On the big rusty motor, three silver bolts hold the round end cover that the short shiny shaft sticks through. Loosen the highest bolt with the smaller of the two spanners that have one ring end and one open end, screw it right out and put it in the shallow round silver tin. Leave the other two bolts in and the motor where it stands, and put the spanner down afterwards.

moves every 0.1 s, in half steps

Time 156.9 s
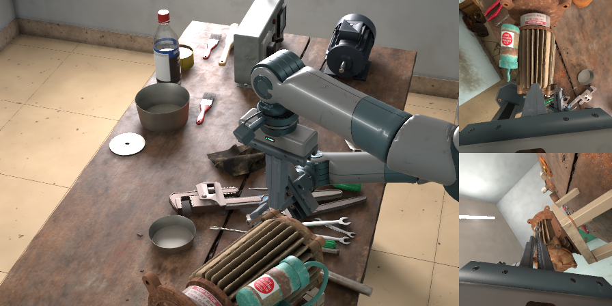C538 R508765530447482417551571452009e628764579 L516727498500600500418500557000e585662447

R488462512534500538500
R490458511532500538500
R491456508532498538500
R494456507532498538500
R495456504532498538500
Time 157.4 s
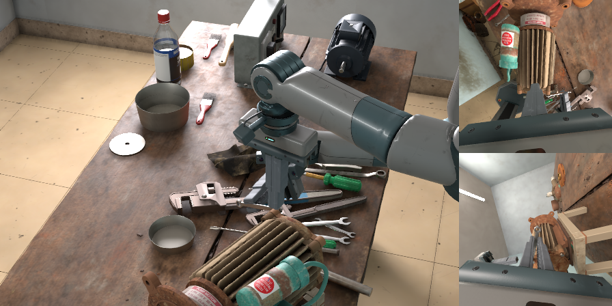C538 R505759533450489414531590470009e624764586 L516727498500600500418500557000e585662447

R499456503531498537500
R500456500531498537500
R502456499533498536500
R505456496533498536500e479496518
R507456495531498537500
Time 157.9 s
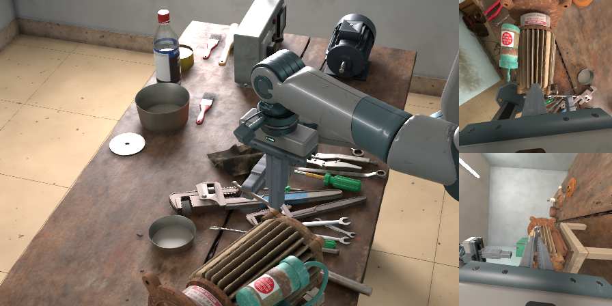C538 R503751534452500412504600497009e621763592 L516727498500600500418500557000e585662447

R508458494531498537500
R509458492531496537500
R513458490533496536500
R514460487533496536500
R516460487533498536500
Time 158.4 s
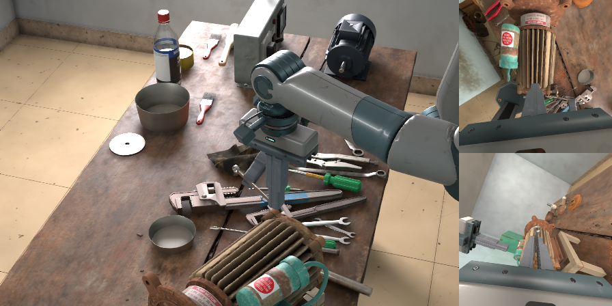C538 R504743533451509413479595522009e618762597 L516727498500600500418500557000e585662447

R518462486533498536500
R519464483533496536500e490498511
R521466482533496536500
R522466480533496536500
R524468479533496536500
